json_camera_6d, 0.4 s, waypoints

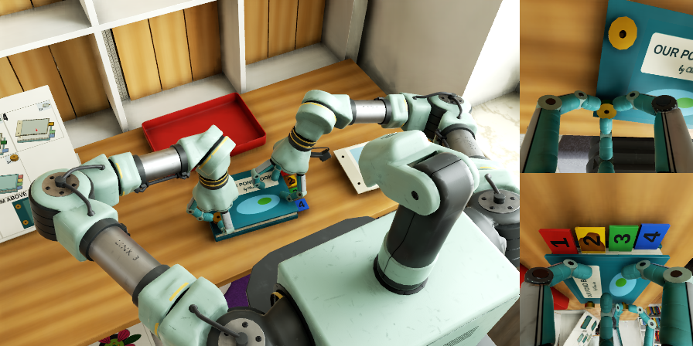R 29 35 1180, -39 67 63, -14 63 -76, 46, tips 0 -30 133, 27 16 133, -27 15 133. L -93 106 1124, 0 63 78, 52 -66 54, 20, tips 0 18 131, 16 -8 131, -16 -10 131. Base. Camera 977, 0 -63 -78
{"right": {"position": [0.029, 0.035, 1.180], "rotation": [0.910, 0.387, 0.147, -0.144, 0.628, -0.765], "gripper": 0.046, "thumb": [0.000, -0.030, 0.133], "index": [0.027, 0.016, 0.133], "middle": [-0.027, 0.015, 0.133]}, "left": {"position": [-0.093, 0.106, 1.124], "rotation": [-0.855, -0.405, 0.324, 0.518, -0.663, 0.540], "gripper": 0.020, "thumb": [0.000, 0.018, 0.131], "index": [0.016, -0.008, 0.131], "middle": [-0.016, -0.010, 0.131]}, "base": [0.000, 0.000, 0.000]}

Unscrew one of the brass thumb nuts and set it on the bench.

{"right": {"position": [0.029, 0.038, 1.183], "rotation": [0.910, 0.388, 0.143, -0.144, 0.622, -0.770], "gripper": 0.048, "thumb": [0.000, -0.033, 0.135], "index": [0.028, 0.015, 0.134], "middle": [-0.027, 0.016, 0.132]}, "left": {"position": [-0.092, 0.105, 1.123], "rotation": [-0.897, 0.343, -0.280, -0.443, -0.695, 0.567], "gripper": 0.005, "thumb": [0.000, 0.013, 0.127], "index": [0.006, -0.005, 0.125], "middle": [-0.008, -0.003, 0.125]}, "base": [0.000, 0.000, 0.000]}
